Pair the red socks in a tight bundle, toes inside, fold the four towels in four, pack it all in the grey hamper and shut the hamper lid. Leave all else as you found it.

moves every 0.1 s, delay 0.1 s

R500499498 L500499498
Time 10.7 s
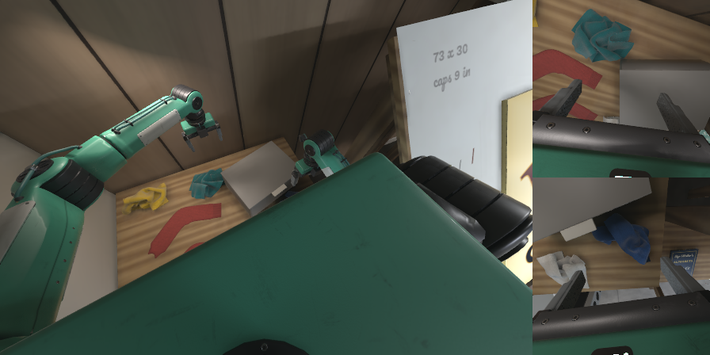C560 R540662345499600500587500549110e595642278 L437646374500600500587501549110e395580291 E471560

B496503505
B485511516
B472519529
R497496493 B462525538
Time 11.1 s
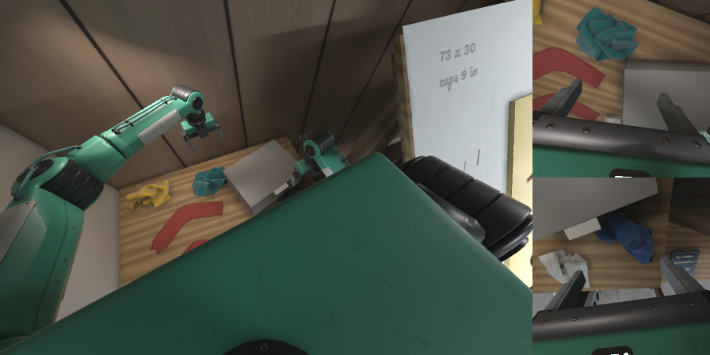C561 R540662343499600500587501549110e595642275 L437647373499600499587501549110e395580291 E471560

B460526540
B466523535
B479515522
hold
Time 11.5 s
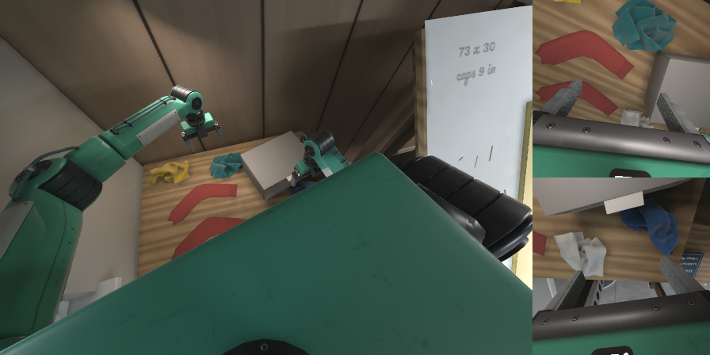C560 R540660346500600501587500550110e597642282 L437645376500600500587500549110e397580297 E471560

hold
L502502506
hold
hold
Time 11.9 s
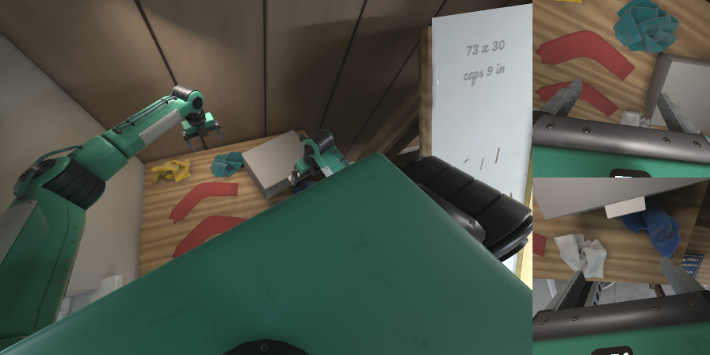C560 R540662345499600500587501549110e594642276 L437647374499600499587501549110e395580289 E471560

hold
hold
hold
hold
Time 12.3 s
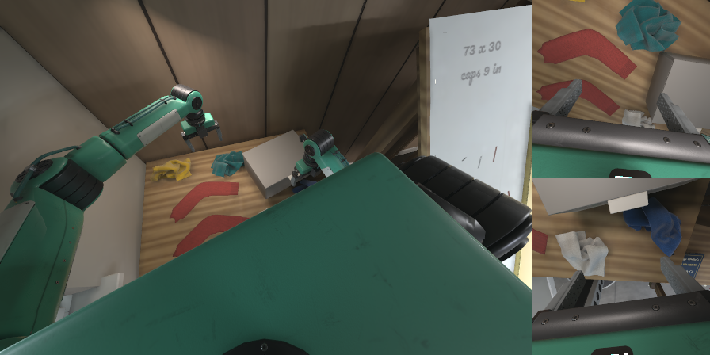C560 R540661346499600500587500549110e595642279 L437646375500600500587500549110e395580292 E471560

hold
hold
R499501497e499504502 L499501496e501503501
R499508497e499510502 L499508497e502510501
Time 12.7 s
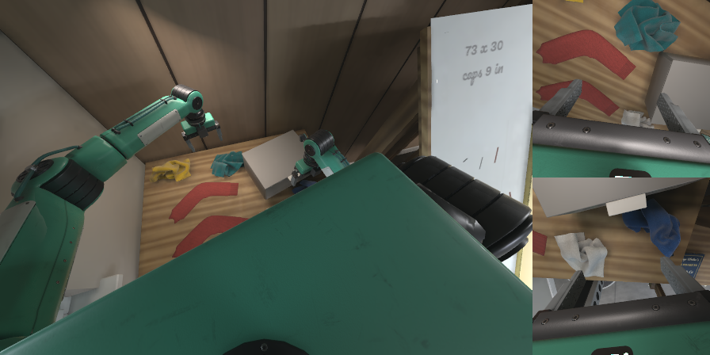C560 R540662345499600500587500549110e595642277 L437646374499600499587501549110e395580291 E471560

R500516499e499517502 L500516499e503518501
R500523500e499521501 L500522500e503522501
R500527500e500522499 L500527499e503525501
R500525498e500522500 L499525498e502524500
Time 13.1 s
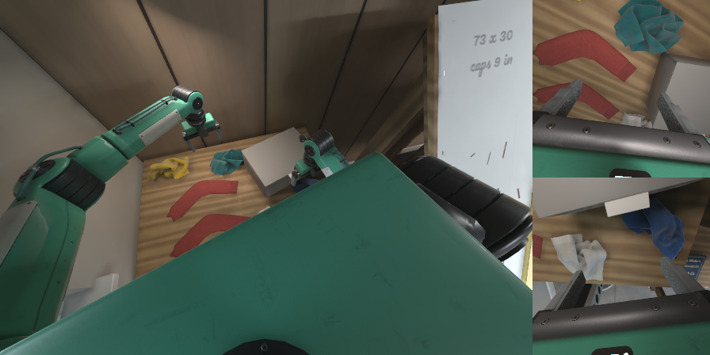C560 R540663345499600500587501549110e595641278 L437647374500600499587501549110e396579291 E471560

R499521497e499522501 L499521498e501522501
R499519498e499522502 L499519498e501521501
R499519499e499522503 L500520498e502521501
R500519499e499522503 L500520498e502522501
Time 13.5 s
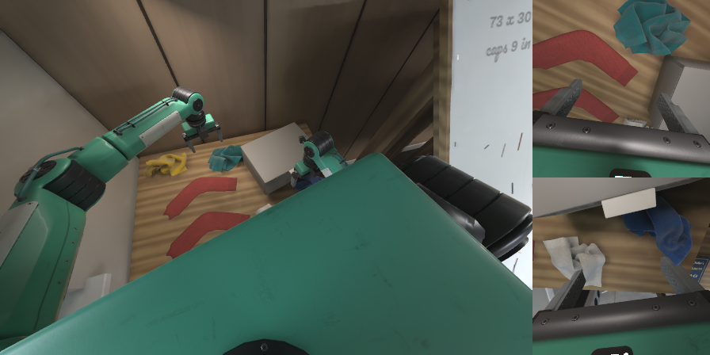C560 R540663345499600500587500549110e595641277 L437648374500600499587501549110e396580291 E471560

R500520499e499522502 L500520499e502522501
R500520499e499522502 L500520499e502522501
R500521498e499522502 L500521498e502522501
R500520498e499523502 L499520498e501522501
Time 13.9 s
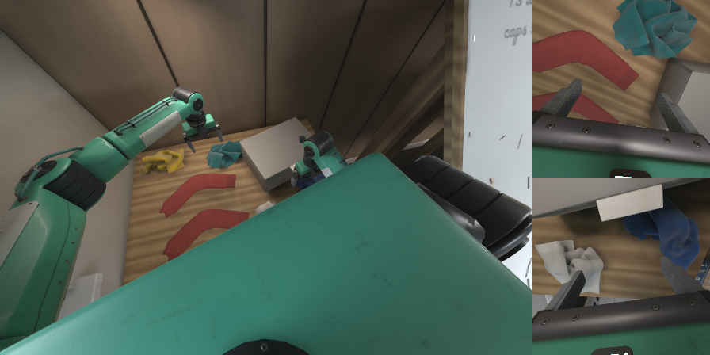C560 R540663345499600500587501549110e595641277 L437648374500600499587501549110e396580291 E471560

R499516498e498523504 L499516498e500520501
R499509499e498517505 L499509499e500513501
L500502499
hold
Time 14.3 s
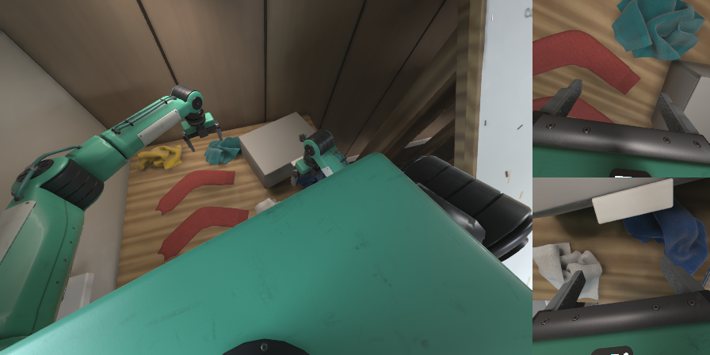C560 R540661345499600500587500550110e595642278 L437646374500600500587501549110e395580291 E471560

hold
hold
hold
E507499
E530498
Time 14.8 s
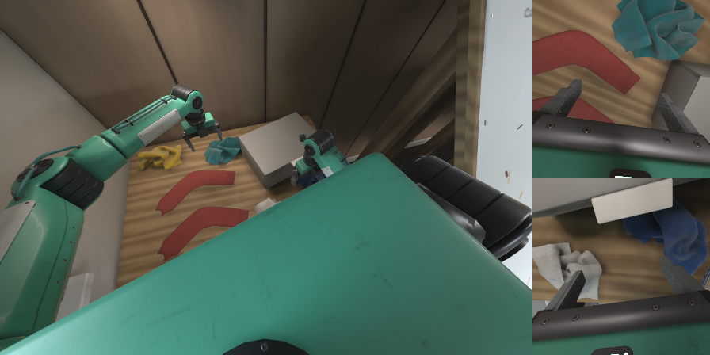C560 R540661345499600500587500549110e595642278 L437646375499600499587501549110e395580292 E471560

E562495
E592493
E606492
E599493
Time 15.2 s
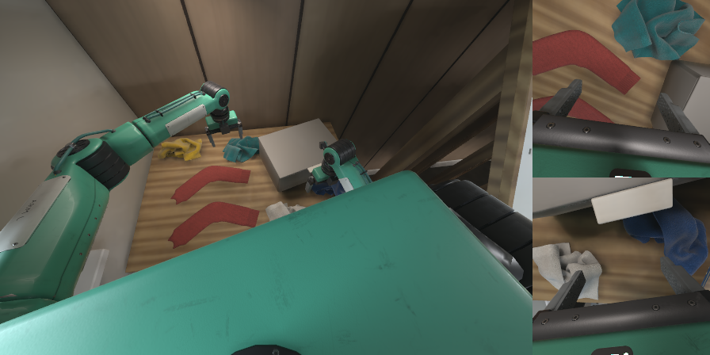C559 R560662335499600500595500532110e601642259 L465646384499600500595501531110e408580311 E482559

E571495
hold
hold
hold
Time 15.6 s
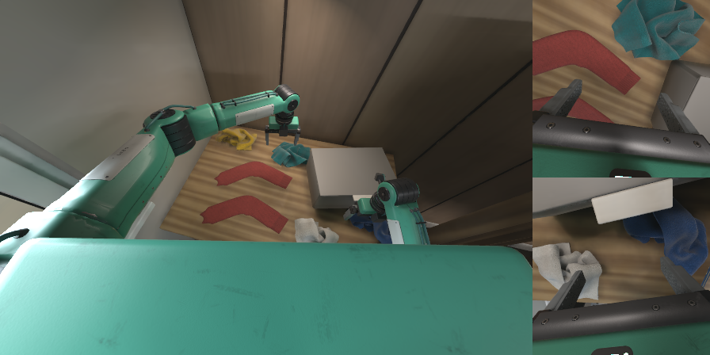C558 R590662308500600501600500498110e603643222 L517647386499600500600501497110e439581337 E502558

hold
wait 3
L499500498
L500501496500501499500
L501504492499502499500e500509497
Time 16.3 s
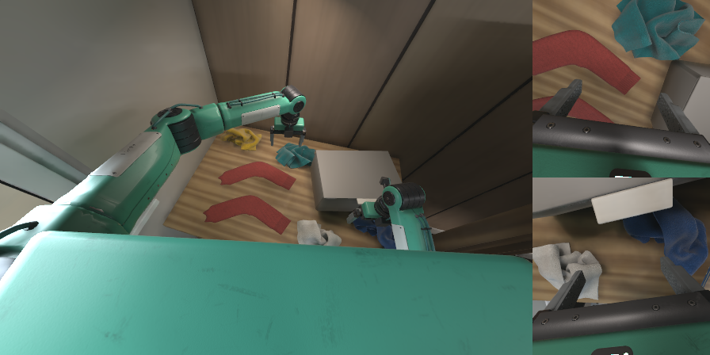C558 R592662307500600501600500496110e602643221 L520647386499600500600501495110e441581338 E503558

L502506487498502498500e499516495
L503509482497503497500e498521493
L504511479497504497500e497524491
L504513476497504496500e496529488
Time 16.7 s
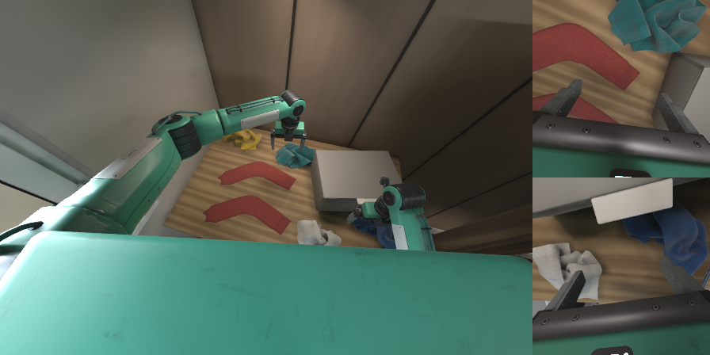C558 R592662307500600501600501496110e602643221 L521649381502600497600498492110e439586336 E503558

L504514474497504495500e494534485
L502513473497504494500e492537482
L499513473498503494500e491539479
L496512473498503494500e490541474
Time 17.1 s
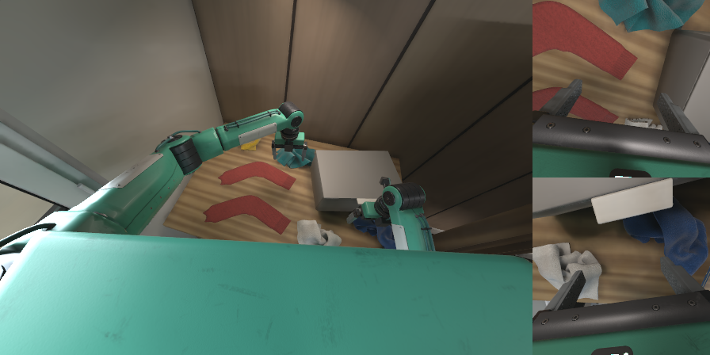C558 R592662307499600500600501496110e602643221 L524655371509599493599490487110e437599330 E503558

L492512474498502493500e490543470
L487512476499500493500e489543466
L482512479500498494500e488542463
L476511480500496495500e488541460
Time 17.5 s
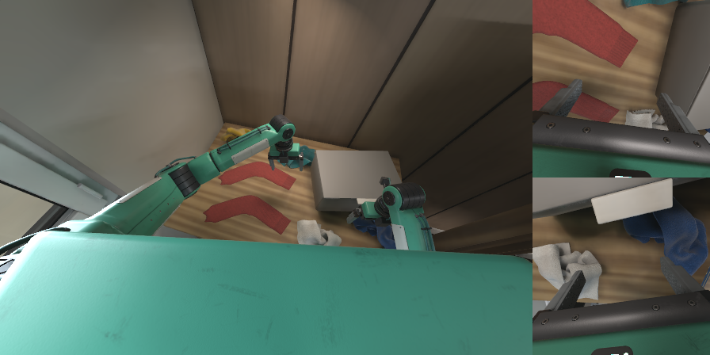C558 R592662307499600501600501496110e602643221 L521660361518598490597481485110e432617318 E503558

L469512482500495496500e487539456
L462513484501493498500e486536453
L456514484501492499500e486532451
L451514484502491501500e486529449
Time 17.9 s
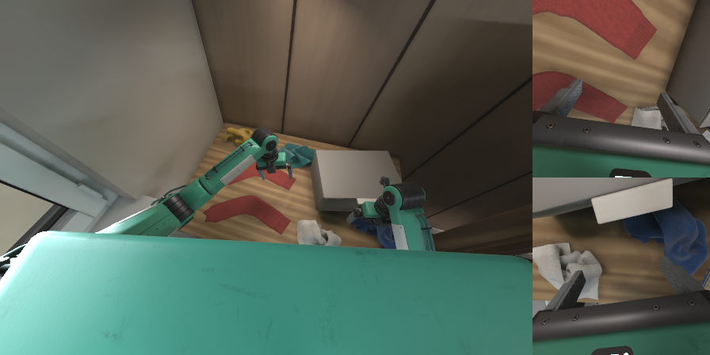C558 R592662307499600501600501496110e603643221 L509665354524597492596475492110e426633300 E503558

L446515483502490502500e486525448
L443515481501489504500e486521449
L440514479501489506500e486516451
L440512478501489507500e488513453
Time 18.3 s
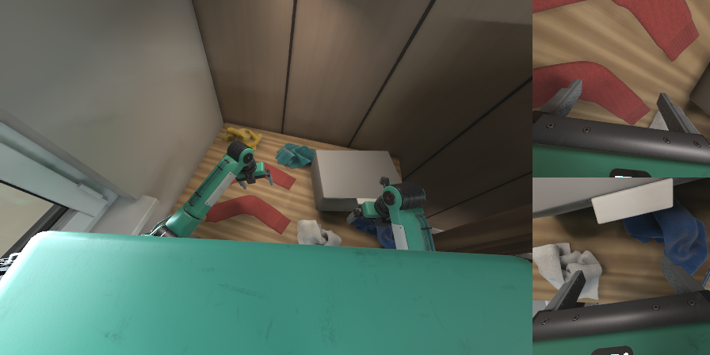C558 R592662307500600501600501496110e603643221 L488672347523597497597477505110e420644278 E503558

L441510477500490507500e489509455
L444509476500491508500e489506459
L447507476500491509500e490504463
L453505478500492508500e492503467
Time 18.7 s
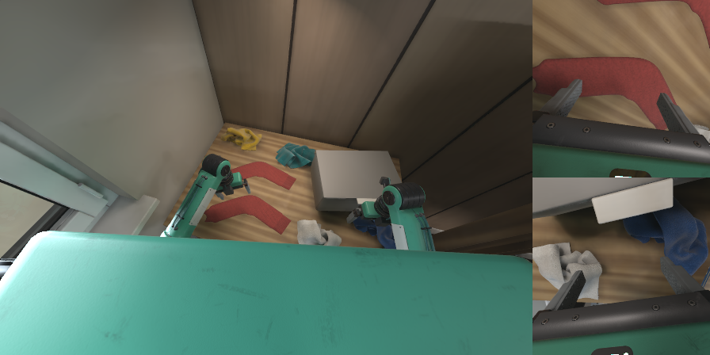C558 R592662307500600501600500496110e603643221 L463676337514599500597486519110e415649259 E503558

L460502480499493507500e493501473
L467501482499495506500e494499478
L474500485500496505500e495499483
L481500489500497504500e496499488
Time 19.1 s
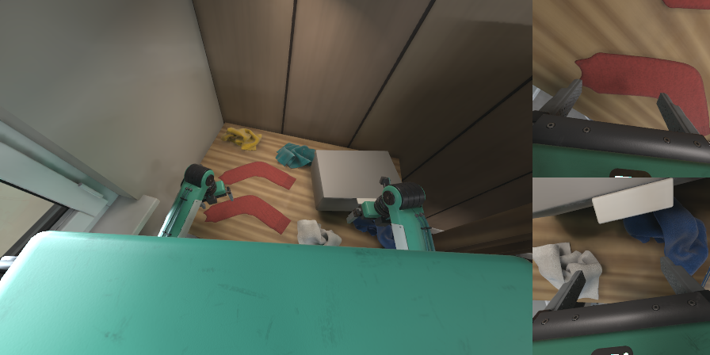C558 R592662307500600501600500496110e603643222 L446678329504600500596496529110e412649246 E503558

L489500494e498500494
L496499497
hold
hold
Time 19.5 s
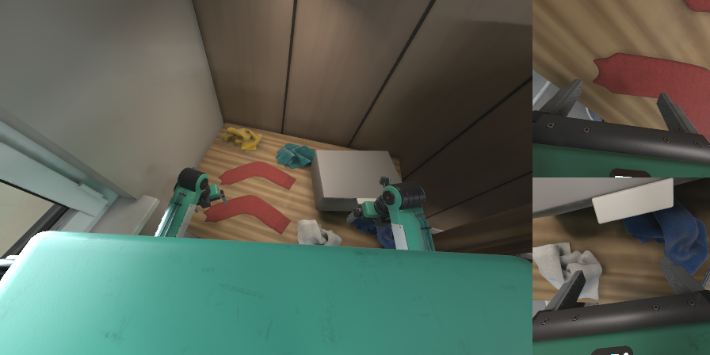C558 R592662307500600501600500496110e603643222 L441678326500600500595500532110e411649242 E503558

hold
hold
hold
L500499498
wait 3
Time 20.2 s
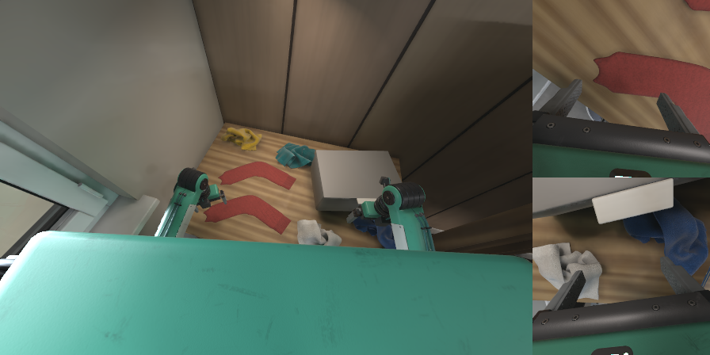C558 R592662307500600501600500496110e603643221 L441677326500600500595500532110e411649242 E503558

R483500502500504500495e501500506 L499500499500500500495
R465501505500508500491e502501513 L499500499500500500491
R456502506500510500500e501502517 L499501500
R456503506500510500495e499503519 L499501500500500500495
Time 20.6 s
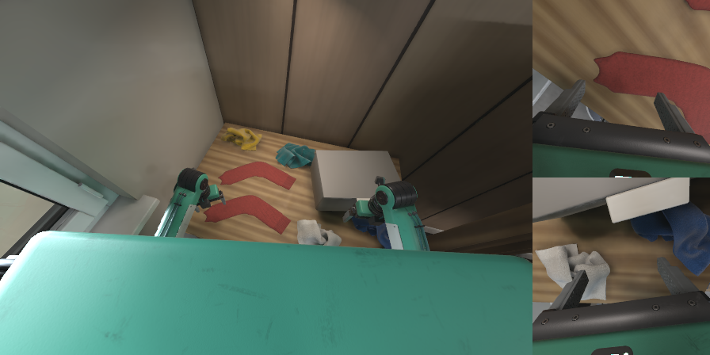C558 R585663308500600500600500490101e603643224 L440678326500600500595500532101e411649242 E503558

R457503506500510500500e496504520 L500501499
R457504505500510500495e494504521 L500501498500500500495
R457505505500510500500e491505521 L499502498
R457506505500510500494e489505521 L499502499500500500494
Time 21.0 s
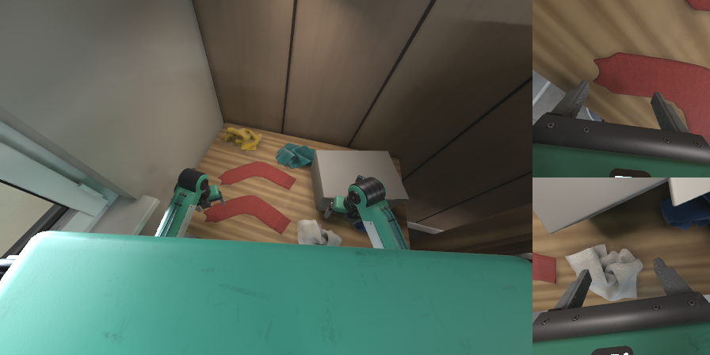C558 R567664311501600500597500476091e602645232 L441678326500600500595500532091e411649242 E503558

R456506505500510501500e486506521 L499502499
R456506505501509501493e483506521 L500502499500500500493
R454506504501509500500e477508520 L500503499
R453507504500509500492e471508518 L499503499500500500492
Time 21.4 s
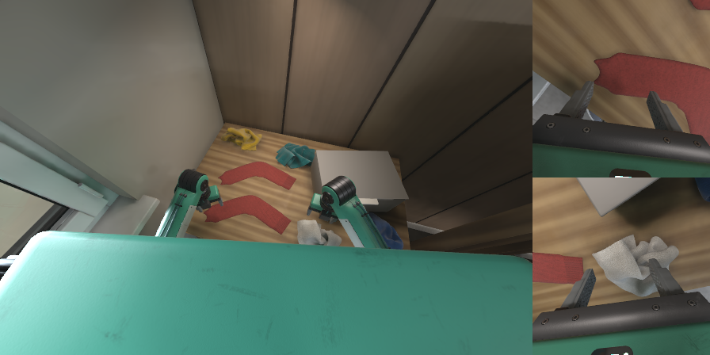C558 R549667313500600500593500462078e596647240 L440680325500600500595500532078e411649241 E503558

R453509504500510501500e465508513 L499504498
R454511503500510501493e463508508 L499505498500500500493
R458512502501509500500 L500506498
R464514502501509500493 L499506499500500500493
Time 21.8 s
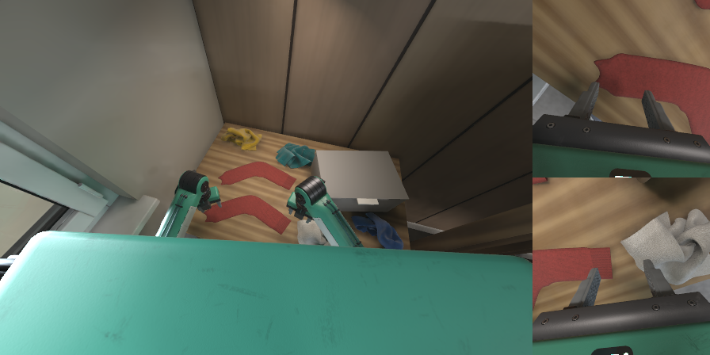C558 R530671315500600500586499450063e583650246 L440682325500600500595500532063e411649240 E503558

R471519501500507500500 L499508499
R477525500500504501494 L499510499501500500494
R483533500 L499515498
R488538499 L499517498
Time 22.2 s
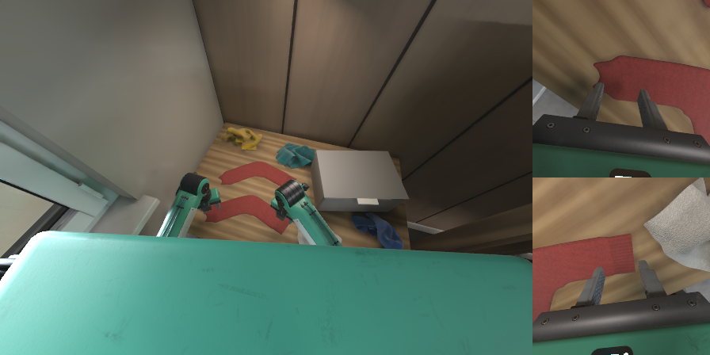C558 R517679316501600500581499441050e572652246 L440685325500600500595500532050e411649239 E503558

R494527499 L500511499
hold
hold
hold
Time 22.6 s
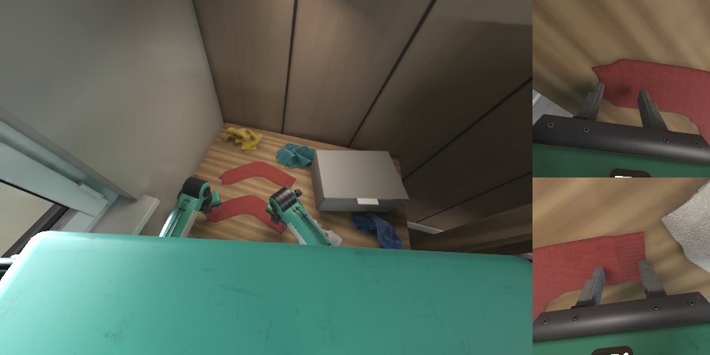C558 R514690316500600500581500441050e570652244 L439690325500600500595500532050e411649238 E503558

hold
hold
R500499498
hold
hold
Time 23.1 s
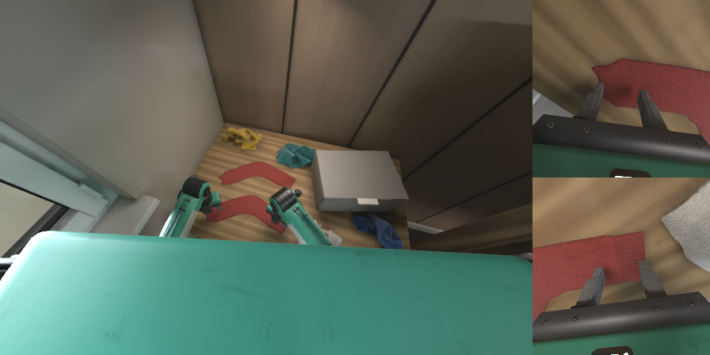C558 R514690315500600500581500441050e570652244 L439690325500600500595500532050e411649238 E503558

R501499499
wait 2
R500505499 L502505500
R500510499 L504510500
R501511499 L504511500
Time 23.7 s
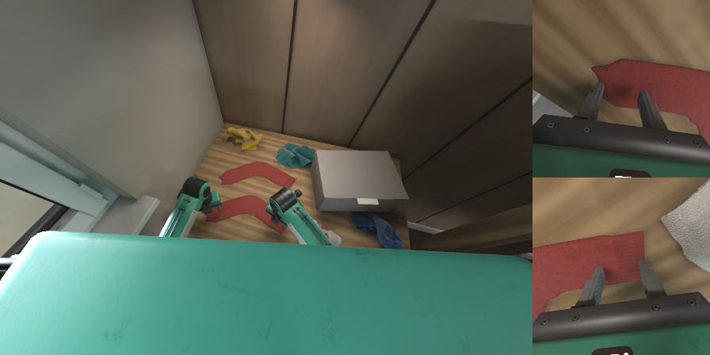C558 R514691316500600500581500441050e571652243 L440691325500600500595500532050e411649238 E503558

R501509499 L502509500
R501508499 L500508499
R500507499 L500507499
hold
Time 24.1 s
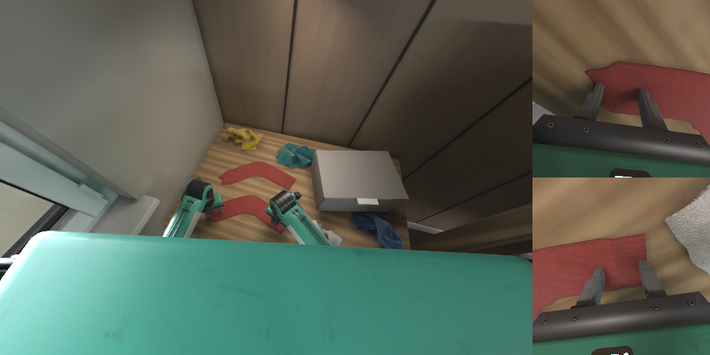C558 R514695315500600500581500441050e571652243 L441695325500600500595500532050e412649238 E503558

hold
hold
L500501500
R500501499 L500503500
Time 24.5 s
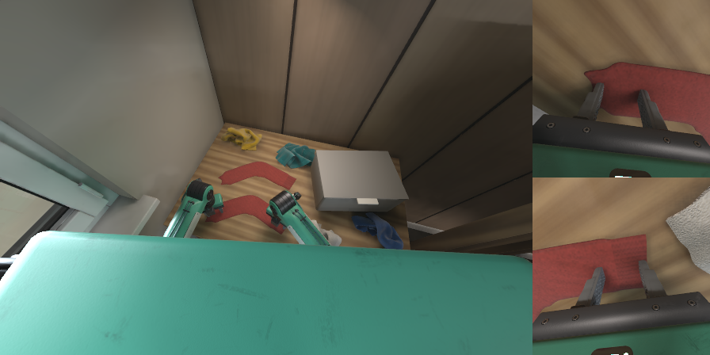C558 R514695316500600500581500441050e571652243 L440696325500600500595500532050e412649238 E503558

hold
hold
R499501501500501500490 L502501500500500500490
R497501502500501500490 L504501500500499500490
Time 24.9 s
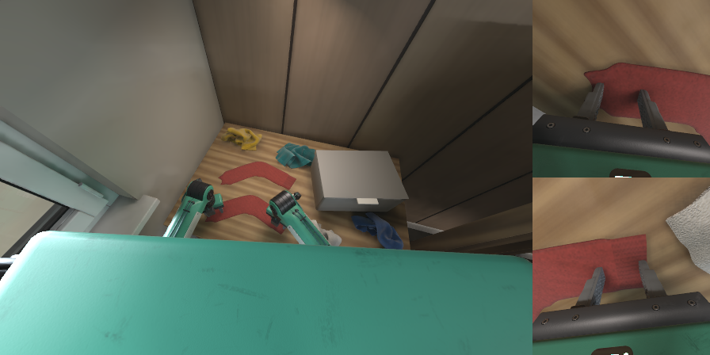C558 R514695316500600500581500441050e570652243 L440697325500600500595500532046e412649238 E503558

R496501502500500500490 L505501501500499500490
R496501502500500500490 L505501501500500500490
R496501502500500500490 L505501501500500500490
R497501502500500500490 L506501500500500500490
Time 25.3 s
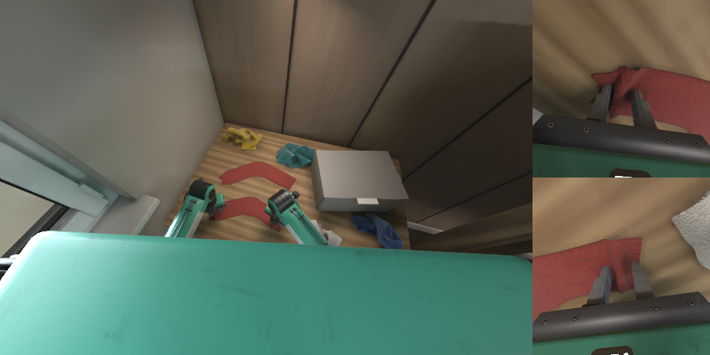C558 R512695317500600500580500441029e569652244 L442697326500600500595500532022e413649239 E503558

R497501502500500500490 L506501500500500500490
R496501502500500500490 L506501500500500500490
R496501502500500500491 L506501501500500500494
R496501502500500500495 L505501501500501500495
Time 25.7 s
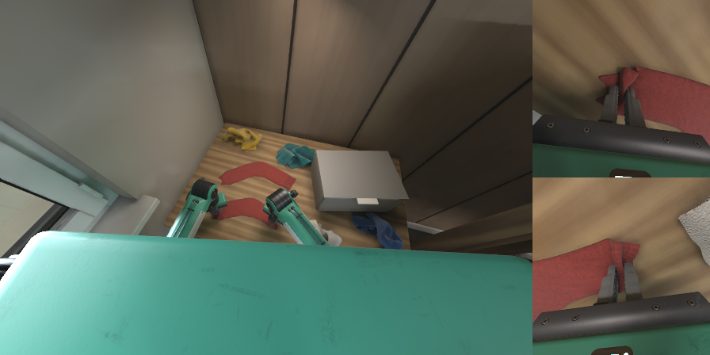C558 R511695318500600500581500441010e568652245 L444697327500600500595500532004e414650239 E503558

R498501502500500500495 L504501500
Re502500503
R500501500
hold
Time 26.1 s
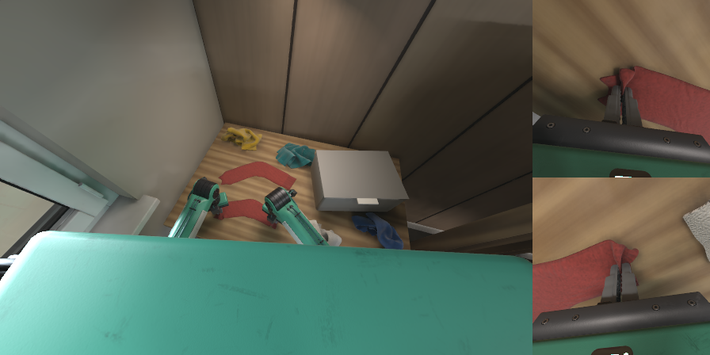C558 R510695319501600500581499441004e567652247 L445697327500600500595500532004e415650240 E503558

hold
R499489501501498500500 L502489500500501500500
R498477503501497500500 L503477501500502500500
R498470505500496500500 L504471503500503500500
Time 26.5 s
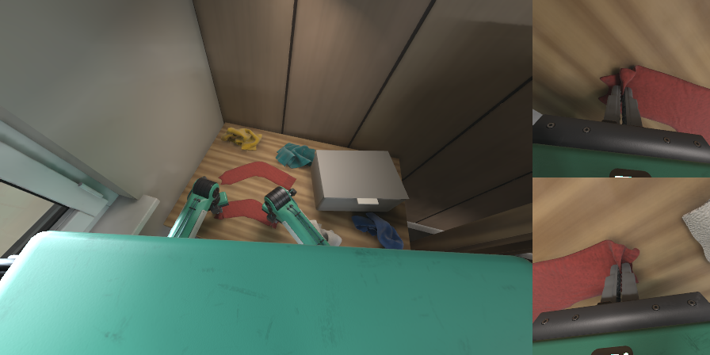C558 R510692319501600500582500442004e567652247 L446694327500600500595500531004e415650240 E503558

R498472507500496500500 L505472505500503500500
R500474511500496501500 L505475509500503500500
R502477516500496501500 L505477514
R505479526500496500500 L507478524500502500500
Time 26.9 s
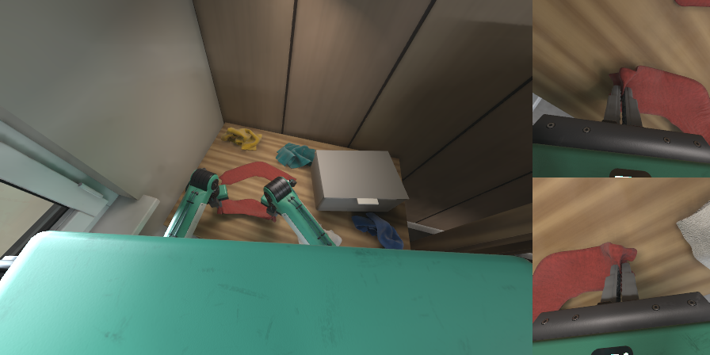C558 R509681323500600500585500447004e566652252 L447683330500600500596500527004e415650245 E503558

R507480536500496499500e499491538 L509479533
R509481545500496500500 L510481541500502500500
R510484549500496500500 L510484544
R509488548500496500500 L510487543500501500500
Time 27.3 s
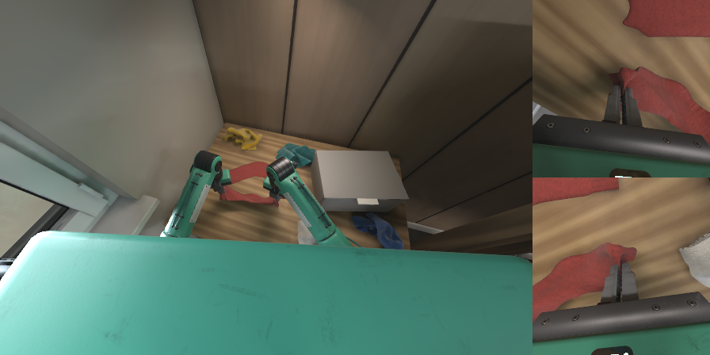C558 R512674338500600500588500452004e565648266 L451675345500600500597500525004e419649260 E503558

R508492544500496500500 L509491540500501500500
R508495539500496500500 L508495537
R508498537 L508497534
R507499535501498500500 L507499532
